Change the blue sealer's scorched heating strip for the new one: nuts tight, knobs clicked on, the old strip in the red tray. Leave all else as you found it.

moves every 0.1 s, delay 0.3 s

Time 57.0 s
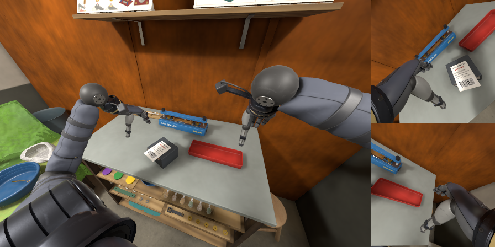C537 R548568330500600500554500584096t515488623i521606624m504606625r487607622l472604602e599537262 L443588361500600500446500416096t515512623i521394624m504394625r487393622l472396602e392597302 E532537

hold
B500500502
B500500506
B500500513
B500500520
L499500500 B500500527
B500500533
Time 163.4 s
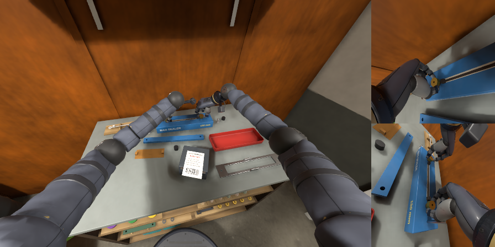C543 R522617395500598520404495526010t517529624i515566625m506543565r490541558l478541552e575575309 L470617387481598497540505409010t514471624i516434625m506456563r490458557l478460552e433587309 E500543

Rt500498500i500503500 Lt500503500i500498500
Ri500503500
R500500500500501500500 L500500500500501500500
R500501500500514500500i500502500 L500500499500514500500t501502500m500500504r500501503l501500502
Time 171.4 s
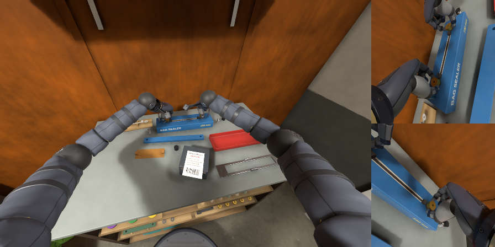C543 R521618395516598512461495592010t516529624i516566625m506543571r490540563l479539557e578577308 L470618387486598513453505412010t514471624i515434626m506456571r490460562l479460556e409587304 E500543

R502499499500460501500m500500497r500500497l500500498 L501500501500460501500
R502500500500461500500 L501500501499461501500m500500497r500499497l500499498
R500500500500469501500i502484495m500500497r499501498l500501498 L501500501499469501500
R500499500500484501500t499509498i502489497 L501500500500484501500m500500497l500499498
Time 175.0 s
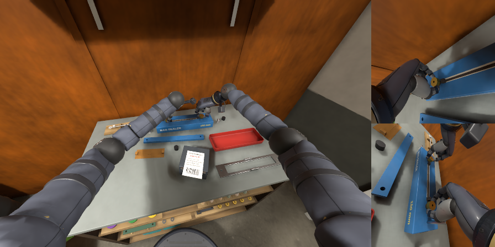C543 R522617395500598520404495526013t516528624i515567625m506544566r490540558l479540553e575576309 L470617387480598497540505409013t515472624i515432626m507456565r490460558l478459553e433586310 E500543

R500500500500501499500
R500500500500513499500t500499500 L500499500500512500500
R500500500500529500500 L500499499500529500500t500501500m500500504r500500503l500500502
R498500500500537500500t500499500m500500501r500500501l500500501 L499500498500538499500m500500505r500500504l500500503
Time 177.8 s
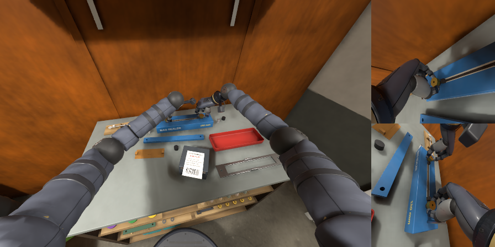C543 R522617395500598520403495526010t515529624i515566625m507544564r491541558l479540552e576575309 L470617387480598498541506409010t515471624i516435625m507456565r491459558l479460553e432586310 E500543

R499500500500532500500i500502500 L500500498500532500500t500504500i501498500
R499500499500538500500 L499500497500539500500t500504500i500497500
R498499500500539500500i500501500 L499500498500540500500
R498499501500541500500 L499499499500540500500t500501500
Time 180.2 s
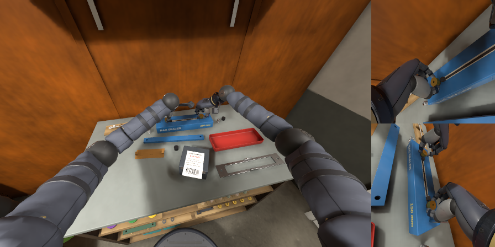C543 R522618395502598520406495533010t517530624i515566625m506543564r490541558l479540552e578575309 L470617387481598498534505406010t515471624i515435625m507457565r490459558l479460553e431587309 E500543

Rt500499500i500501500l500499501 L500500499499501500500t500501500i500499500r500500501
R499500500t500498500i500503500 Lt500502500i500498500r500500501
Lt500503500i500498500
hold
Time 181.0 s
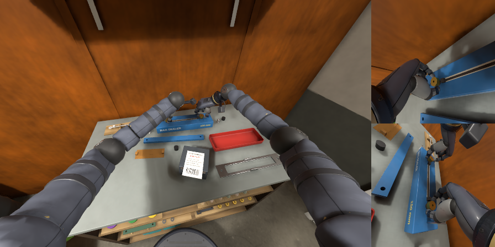C543 R522617395500598520403495526015t517527624i515569625m506544565r490541558l478540553e576575310 L470617387480598497540505408015t515474624i515431625m507456566r490459558l478460553e433587310 E500543

R497499500501540500500t500499500 L499499498500541499500t500502500m500500506r500500504l500500503
R498499501500543501500m500500501r500499501l501500501 L499500499500543499500m500500506l500500503
R499500502500546500500t499498500m500499503r500500502l501500502 L499500499500545499500m499500504r500499503l500500503
R499500502500547500500t499498500i500501500m500500506r500498503l500500503 L499499499500547499500r500500502
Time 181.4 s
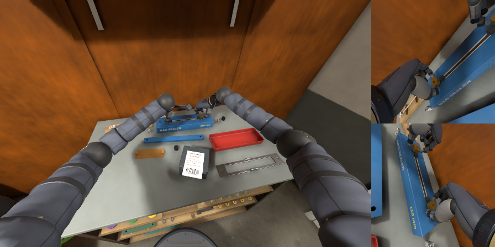C543 R522617395511598517430496571014t517527624i515569625m506544565r490541558l478540553e581577307 L470617387481598507488505401016t515475624i515431625m507457569r490459561l478460555e418589306 E500543

R499499502501547500500r500499503l500500503 L498499499501547499500m500500502r500500502
R500499502501541499500t499503500i500496500m500501506r500500506l500500505 L498498500501540499500t500496501i499505500r500501503l501501502
R500500501500523499500i500496500 L499499500501523499500
Ri500496500 L500499500500507499500t500496500i500505500
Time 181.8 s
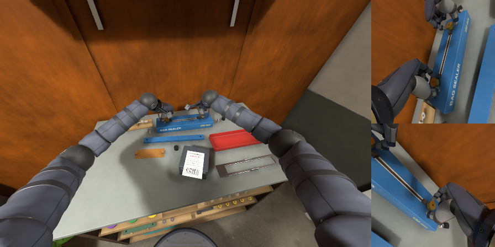C543 R521617395518598507491495599017t516525624i515570625m506543570r490539561l478539556e572577310 L470617387490598517428504431017t515476624i515430625m506457573r490459564l478460558e407587303 E500543

Rt499503500i500496500
R501499499500494500500t499502500 L501500500500494500500t501491498i502510498m500500499r500500498l500500499
R500500499500478500500t500508498i501491497m500500498r500500498l500500498 L501500501500478500500t501485496i502515495m500500497r500500497l501500497
R501500498499463500500t501514496i502485495m500500497r500500497 L501500500499462500500t502482494i503517494
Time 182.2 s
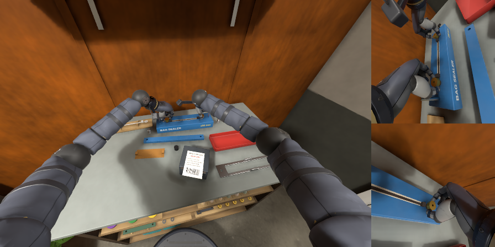C543 R521617395520598503511495599012t516528624i515566625m506544574r490540566l479540560e566577311 L470617387494598519416505447013t515474625i515433626m507457574r490459566l479461560e407586303 E500543

R502500497499455500500t501515495i502485495m500500497l501500497 L502500500500455500500t502481494i503518494m500500497r500500497l501499497
R502500498500453501500t501516495i503484495m500500497r500500497 L502500501500453500500t503482495m500500497r500500497
R502500498500455501500t500515496i503483495m500500497r500500497l501501498 L501499501500455500500m500500497r500500497l500500498
R501500499500458501500m500500497l500500498e509493499 L501499501500458501500m500500497r500500497l500500498e532498511
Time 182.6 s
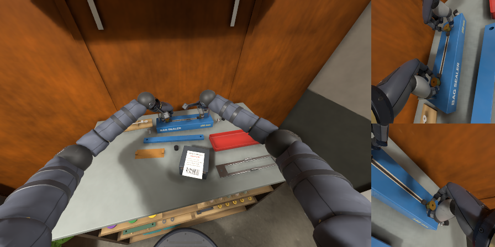C543 R521617395517598511464496593010t516530624i515565625m506544571r491540563l479540557e576578308 L470617387486598514449505414010t513471624i516435625m507457571r490459563l479461556e409588303 E500543

R501500499500460501500m500500497r499500497l500500498 L501500501500460501500
R502500500500461501500 L501500501500460500500t505483495m500500497r500499497l500499498
R501500500500466501500m500500497r500501497l500501498 L500499500500466500500
R500500500501481500500 L500500500499482501500m500500497l500499498
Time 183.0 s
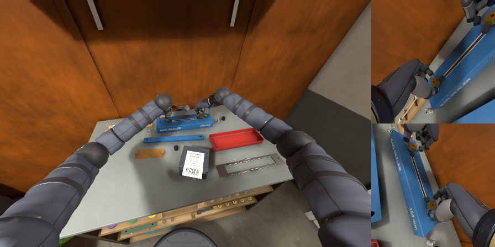C543 R522617395507598519416496554010t515530624i516565625m506544567r490540560l479540555e581576308 L470617387481598503511505401010t513471624i516435625m507457567r490460559l479460554e423588308 E500543

Rt500509497i501490497m500500499r500500499l500500499 L501500500499495501500t503489497i500511497m500500499l500500499
R500500499t499502500i500499500m500500501r500499501l500499501 Lt500498500i500502500m500500501r500500501l500500501
R500500500499507500500t499499500i500502500m500500502 L500500499500507500500t499501500i500499500m500500502
R500500500499522500500t500498500i501503500 L500500498500522500500t500502500i501498500
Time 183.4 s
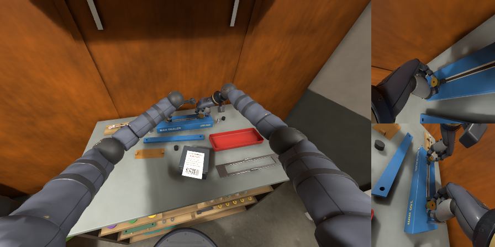C543 R522617395500598520403495526011t516529624i515565625m506544565r490541558l478541553e575575310 L470617387480598497541505409011t514472624i516435625m507457564r491459557l479459552e433586310 E500543

R499501500500534499500t500498500i500503500 L500500498500534500500t500503500i501497500e463504492
R498500500501539500500 L499500498500539500500
R497499500501540500500t500499500 L499499498500540500500t500502500i500499500m500500502r500501501l500501501
R498499500500541500500 L499500498500542499500t501501500i499500500m500500505r500502503l500500502
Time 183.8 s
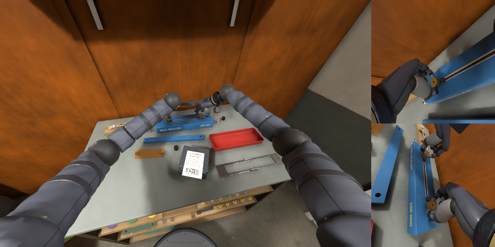C543 R522618395507598518415496552015t515527624i516568625m506544566r490540559l478540554e580576308 L470617387480598503513505401015t513474624i516432626m507457566r491459558l478459553e424588308 E500543

R499499501500544500500 L499500499500545499500m500500506r500502503l500500502
R498499502500547500500t500499500m500500501r500500501l500500501 L498500499500546499500m500500505r500500502l500500502
R498500502500547500500m500500503r500500502l500500502 L497499500500546499500i499500500r500500502
R499500502501538500500t500504500i500496500m500500508r500500507l501499506 L498499500500537499500t501495500i500506500m499499502r499499505l501501504
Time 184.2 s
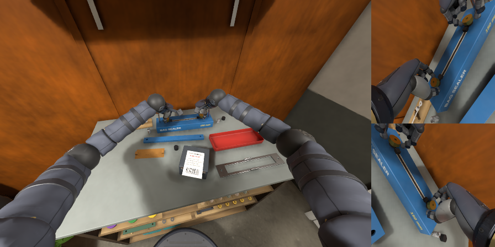C543 R522617395516598512460496592016t515526624i515569625m506544566r490540559l478540554e578576308 L470617387485598513452505412017t514476624i516430626m507457571r491461561l478460555e410587304 E500543

R500500501501519500500 L499498501500519499500i500506500l501501504
R501500500500505500500t500504500i500495500 L501499500t501495500i500507499m500500501
Rt500501500i500498500 L501499499500500500500t500499500i500504499
R501500499499491499500t500507498i501492498m500500498r500501499l500501499 L501500500500491500500t501493498i501509497m500500499r500500499l500500499
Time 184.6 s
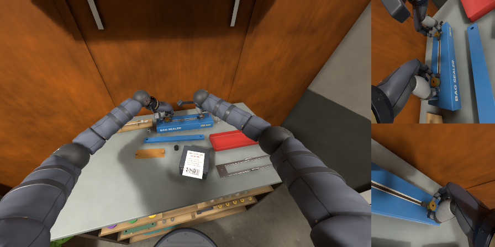C543 R521617395519598503511495599013t515528624i515567626m507544573r490540565l479539559e567576311 L470617387494598519416505446012t515473624i515433626m506456574r490460566l479461559e407585303 E500543

R501500498499474499500t500513496i502487496m500500497r500500497l500500497 L501500500500474500500t501486496i502515496m500500497r500500497l500500497e503507498
R502500498500460500500t500514496i502485496m500500497l501500497 L502500500500460500500t502482494i503518494l501500497
R502500498500454501500t500515496i502484495m500500497r500500497l501500497 L502499500500454500500t502483495m500500497r500500497
R502500498500454501500m500500497r500500497l501501497 L502499501500454500500t503484495m500500497r500500497l501499498
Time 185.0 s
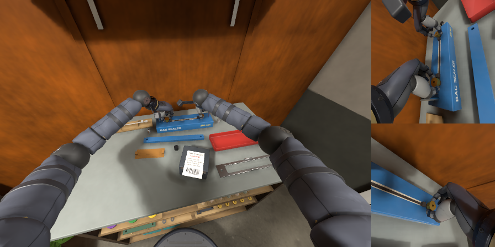C543 R522617395520598505494496600011t516529624i515566625m507544573r490540565l479539559e571576310 L470617387491598517426505433010t514471624i515435625m506456573r490460565l479461558e407586303 E500543

R502500499500457501500m500500497r500500497e517495495 L501499501500457500500i502518494m500500497l500500498
R503500499500460501500m500500497r500500497l500500498 L501499501500460501500m500500497r500500497l500500498
R503500500500461501500t499515495m500500497r500500497l500500498 L501499501500461501500m500500497l500500498
R502500500500461501500 L501499501500462501500m500500497r500499497l500499498
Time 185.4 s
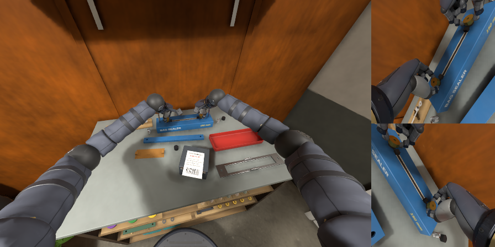C543 R521617395512598516434496575011t517529624i515566625m507544569r491540561l479540555e581576307 L470617387483598508483505402010t514471624i516436625m506456569r490460562l479460555e416589306 E500543

R502499500500467501500m500500497r499501498l500501498 L501499500500468501500
R501499500500482501500 L501499500500482501500m500500497r500499498l500499498
R500500500500495500500t499509498i502490498m500500499 Lt502490497i501511497m500500499r500500499l500500499
Rt500502500i500498500m500500501r501499501l500499501 L500499499499500500500t500498500i500502500m500500501r500500501l500500501
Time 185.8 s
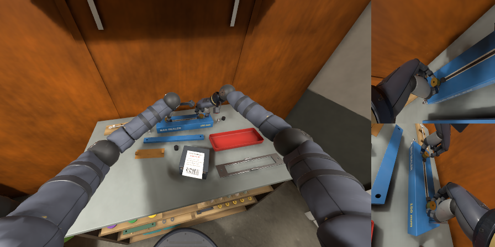C543 R522617395501598519405495530011t517529624i515566625m507544565r490540558l479540552e577575309 L470617387481598498536506407010t514471624i515436625m507456565r490459558l478460553e431587309 E500543

Rt500499500i500501500m500500502 Lt500501500i500499500
Rt500498500i500503500 Lt500503500i500498500r500500501
Rt500498500 Lt500504500i500497500
R500500500
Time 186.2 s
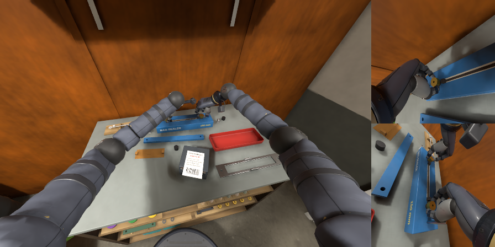C543 R522617395500598520404495526013t517528624i515567626m507544565r491540558l479540553e576575310 L470617387481598497540505409012t514472624i515434626m507456565r490459559l478459553e433587310 E500543

Ri500501500 Li500498500m500500501
R500500500500506500500 L500500499500506500500t501501500m500500504r500500502l500500502
R500500500500521499500i500501500 L500500499500521500500m500500506r500502503l500500503
R499500499500534499500 L500500498500534500500m500500505r500502503e465505492
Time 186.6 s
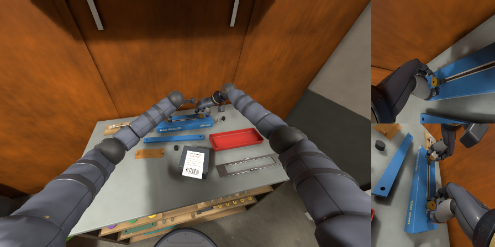C543 R522617395500598520404495526016t517526624i515569625m507544566r491539558l479540553e575575310 L470617387481598497540505409017t514476624i515431626m507456566r490459559l478459553e433587310 E500543

R497499499501539500500t499499500m500500502r500500502l501500502e511509493 L499500498500540500500m500501503r500500502
R497499500501541501500t499498500m500499505l500500502 L499500498500541500500m500500502r500500502l500500502
R498500501500543501500m499500506r499501504l500500504 L499500499500543499500m500500502r500500502
R499500502500546500500t499499500m499500505r499501504 L499500499500546499500r500500502
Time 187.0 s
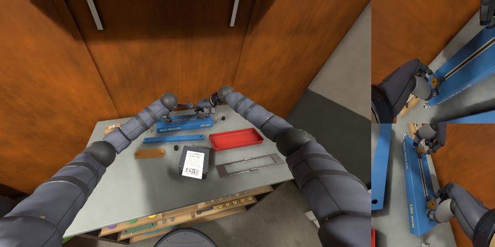C543 R522617395510598518423496564016t517526624i515570625m507544567r491539559l479539553e581577307 L470617387480598505498505400017t515476624i515430626m507457572r490461562l478459556e421589307 E500543

R499499502500548500500m500500502r499500502l500500503 L499499499500547499500r500499502l501501502
R498499502501547500500m500500502r500500502 L498499499500546499500r500499502
R499499501501536499500t500505500i500494500r500500503l500500502 L498498500501536499500t500496500i500507499
R500500500500518499500
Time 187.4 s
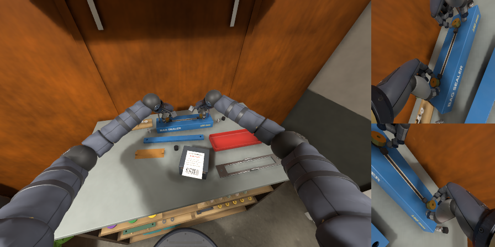C543 R522618395517598508479496598018t515524624i515570626m506543573r490540563l478539557e574578309 L470618387487598515437504423017t515476624i515430626m507457574r490461565l478460558e409588303 E500543

Ri500494500 L501499500500504499500t500496500i500506499
R502500500499500500500i500496499 Lt500501500i500501500
R501500499499489500500t500507498i501491497m500500499r500500499l501500499 L501500500500490500500t501494499i501506499r500500499
R501501498500472500500t500513496i502485495m500500497r500500497l501500497 L501500500500472500500t502487497i502512497m500500497r500500497l500500497
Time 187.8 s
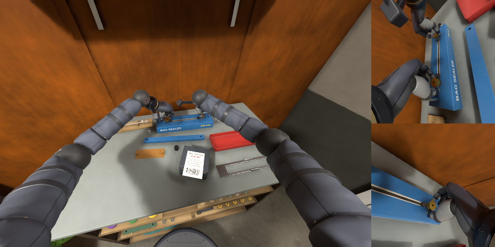C543 R521617395520598503512495599013t516527625i515567626m506543574r490540566l478539559e566578311 L470617387494598519416505447013t515474624i515435625m507457574r490460566l479460559e407586303 E500543

R502500498500459500500t501517495i503482495 L501500500499459500500t502483495i502517494
R503500498500454500500t500516495m500500497r500500497l501500497 L502500500500454500500m500500497r500500497l501500497
R502500498500454500500m500500497r500500497 L502500501500454500500t502484495i503518494m500500497r500500497l501499498
R502500498500456501500m500500497r500500497l500500498e516494496 L501499501500456500500m500500497r500500497l501499498e530500512
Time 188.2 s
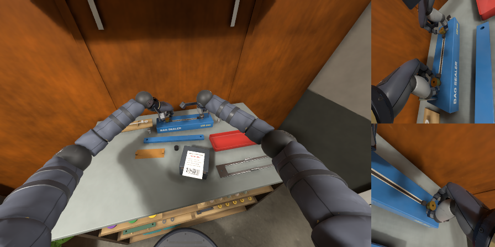C543 R521617395518598509476495597011t517529624i515565625m506544571r490540563l479539557e574579309 L470617387488598515439505421010t515471624i515435625m507457571r490460564l479460557e408587303 E500543

R502500499500458501500i502483494m500500497r500500497l500500498 L501499501500458500500m500500497r500500497l500500498
R502500500500460501500 L501500501500460501500m500500497r500500497l500500498
R502500500500460501500t499514496m500500497r500501497l500501498 L501500501500460501500
R501500500500470501500 L501499500500470501500m500500497r500499498l500499498
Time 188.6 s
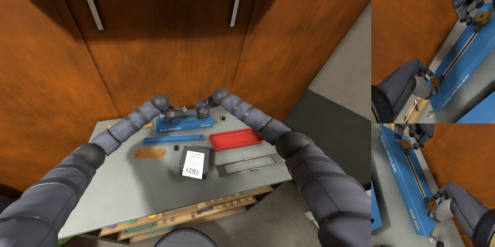C543 R522617395509598518422496562010t517530624i515565626m506544568r490540560l479540554e581577307 L470617387482598505500505400010t514471624i515436625m507457568r490460560l479460554e420588307 E500543

R500500500500486500500i503484495m500500498 Lt502485496i502517495
Rt499507498i501492498r500500501 Lt501493498i501508498m500500499
R500500500500501500500t499500500i500501500m500500501r500499501l500499501 Lt500501500i500501500m500500502r500501501l500501501
R500500500499511500500t500499500i500502500m500500502 L501500499499511500500t500502500i500499500
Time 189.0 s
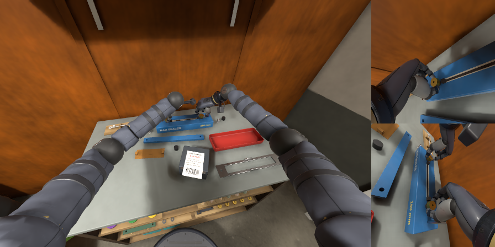C543 R522617395500598520404495526010t517529624i515565625m506544565r490541557l479541552e575576309 L470617387480598498540506409010t514471624i515435625m507457564r491460558l479459552e432587310 E500543

R500500500499526500500t500498500i500503500 L500500499499526500500t500503500i500498500
R499500500500536500500i500502500 L499500498500536500500e462504491
R498500500501540500500 L499500498500539500500
R498500500500540500500 L499500498500540500500i500499500m500500501r500500501l500500501
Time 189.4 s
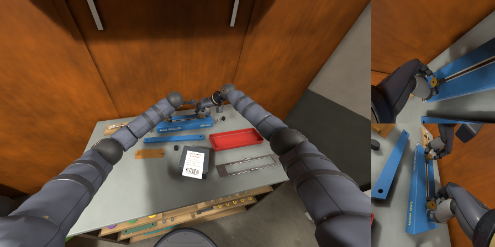C543 R522617395504598519410496543014t517527624i515568625m506544566r491540558l478540553e578577308 L470617387480598500523505403013t514473624i515433626m507457566r491461558l478460553e427588309 E500543

R498500500500542500500r500500501 L499500498500543499500
R498500501500546500500t499499500m500500504r500500503l500500503 L499500498500546499500m500500501r500500501
R498499502501547500500r500500503 L498499499500547499500i500499500m499500504r500500502l501501502
R499499502501546500500t498500500m500500507r499501506l501500506 L497499500500545499500t501500501i500503500m499500507r499499506l501501506
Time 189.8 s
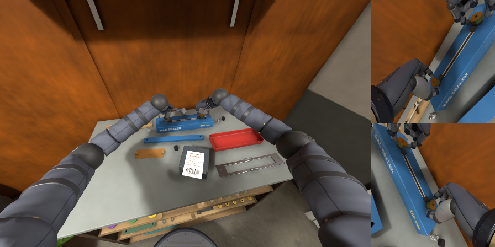C543 R522618395515598513450496586016t517526624i515569625m506544566r491540559l478540553e580577308 L470617387483598512464505407015t514475624i515432626m507457567r491461559l478460554e412588305 E500543

R500499501500533500500t498504500 L499499501500532499500t501497501i501506500r499499506
hold
Rr500500501 Li500501500
Rt500499500i500499500 L501500499500499500500t500493498i500506498
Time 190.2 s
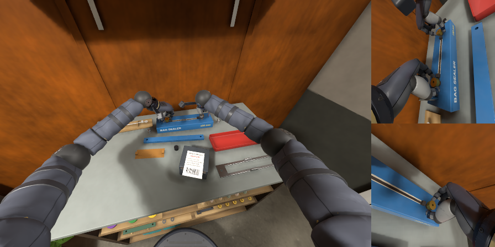C543 R522617395519598503509495599015t515526624i515569625m507543573r490540565l479539559e567577311 L470617387494598519417505445014t515474624i515433626m506457573r490460565l479461559e407585303 E500543

R500500500500486500500t501504499i501494499m500500499l500500499 L500500500500486500500t501486496i501512496m500500497r500500497l500500497
R500501499500467500500t501510497i502488497m500500497r500500497l500500497 L501500501500467500500t502483495i502517495e504508498
R502501498500456500500t501516495i502484495 L502500501500456500500t502489497i502512497m500500497r500500497l501500497
R502500498500452500500m500500497r500500497l501500497e531498491 L502500501500453500500t500493499i501509498m500500497r500500497l501499497
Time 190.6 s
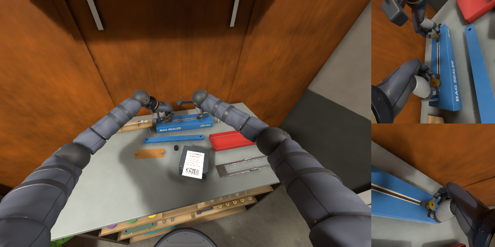C543 R521617395519598504503495600012t515528624i515568625m507543574r490540566l479539560e568577311 L470617387493598518420505440012t514473624i515435625m506457573r490460565l479461559e407586303 E500543

R502500499500454500500m500500497r500500497l501501498 L501500501500454500500t501491498i502510497m500500497
R502500499500457501500m500500497l501501498 L501500501500457500500t502489497i502512496m500500497r500500497l500500498
R502500499500459501500m500500497r500500497l500500498e503494501 L501500501500459500500t502487497i502514496m500500497r500499497l500500498
R502500500500460501500m500500497l500500498 L500500501499460501500t503485496i502516495m500500497l500500498
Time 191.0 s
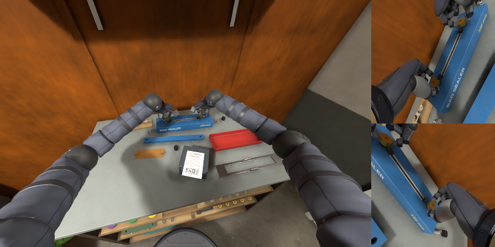C543 R521617395514598515441496581010t516530623i515566625m507543570r490540562l479540556e580577307 L470617387483598510474505403012t514473624i515435626m506457569r490460561l479460555e414589305 E500543

R502499500500462501500m500500497r500501497l500500498 L500500501499462501500t503484495i502517494m500500497r500499498l500499498
R501499500500474501500 L500500500500475501500r500499498
Rt500511497i502488497m500500498l500500498 Lt501487497i501514496m500499499
Rt500504499i501496499m500500501r500499500l501500500 Lt501495499i501505499m500500501r500500501
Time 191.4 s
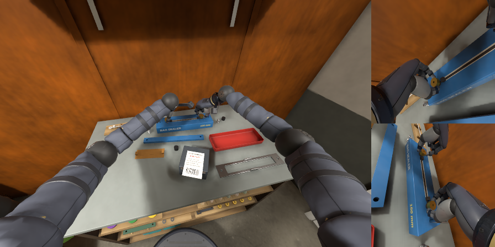C543 R522618395502598520406495534010t516530623i515566625m507544566r490540559l479540553e578575309 L470617388481598499533505406011t515472624i516435625m506456565r490459558l479460553e430588309 E500543

R500500500500501500500t500499500i500501500r500499501l500500501 Lt500501500i501499500l500501501
R500500500t500499500i500502500 Lt500502500i501498500
Rr500500501 Lt500503500i500498500
Lt500503500i500498500
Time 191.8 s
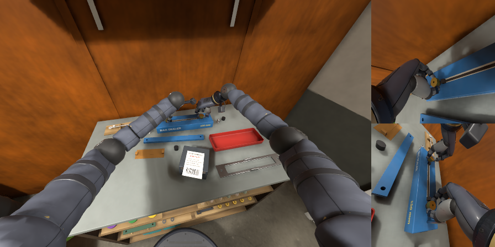C543 R522617395500598520404495526012t516529624i515567625m507543566r490540558l479540553e576575310 L470617387480598498540506409013t515473624i516434626m506456565r490459558l478459552e433587310 E500543

hold
R500500500500502500500 L500500500500502500500
R499500500500515500500t499500500 L500500499500516500500i499500500m500500504r500500502l501500503
R498500499500529500500 L500500498500532500500i499500500m500500506l501501504
